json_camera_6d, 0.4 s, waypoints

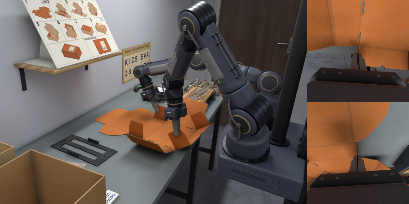R 22 41 1415, 39 91 9, 52 -31 80, 2. L 100 129 1108, 9 96 28, 52 -28 81, 4. Base. Camera 613, 3 -93 -37
{"right": {"position": [0.022, 0.041, 1.415], "rotation": [-0.756, 0.265, 0.598, 0.522, -0.306, 0.796], "gripper": 0.002}, "left": {"position": [0.100, 0.129, 1.108], "rotation": [-0.851, -0.071, 0.521, 0.518, -0.284, 0.807], "gripper": 0.004}, "base": [0.000, 0.000, 0.000]}

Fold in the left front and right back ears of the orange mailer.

{"right": {"position": [0.023, 0.043, 1.412], "rotation": [-0.757, 0.282, 0.590, 0.515, -0.299, 0.803], "gripper": 0.000}, "left": {"position": [0.056, 0.139, 1.141], "rotation": [-0.855, -0.086, 0.511, 0.511, -0.300, 0.806], "gripper": 0.004}, "base": [0.000, 0.000, 0.000]}
